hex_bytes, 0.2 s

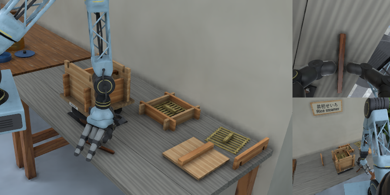R -131 819 1133, -1 100 -4, -49 -4 -87, 17, tips 0 -22 158, 30 125 157, 0 19 160, -30 122 160. Base. Camera 847, 3 46 89, 100 -6 0

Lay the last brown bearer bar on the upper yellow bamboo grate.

7F37FF88E7FF7FE816E3A800800800800800800800800800800800800800800800
